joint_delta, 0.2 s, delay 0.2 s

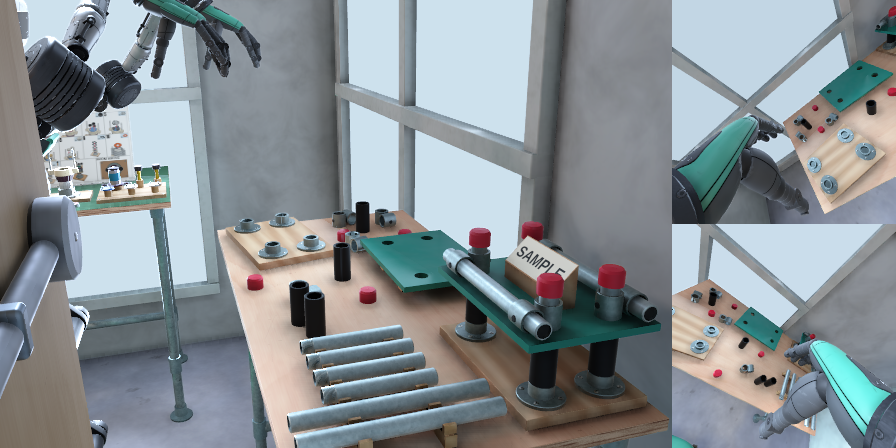R joints 122 38 -66 104 -93 109 -117, 418 -103 476, 0 0 -100, 100 0 0, 96, tips 15 -12 123, 21 106 124, 4 106 125, -13 107 122, -28 104 102. L joints 102 49 -48 89 70 -107 29, 518 283 458, 0 0 -100, -100 0 0, 96, tips 15 12 123, 21 -106 124, 4 -106 125, -13 -107 122, -28 -104 102. Torso joints 293. Base. Camera 415 -1292 566, 20 93 -32, 97 -22 -3

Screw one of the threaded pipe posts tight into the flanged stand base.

R497504499497498497493500 L503491495492496500499500 B523480506
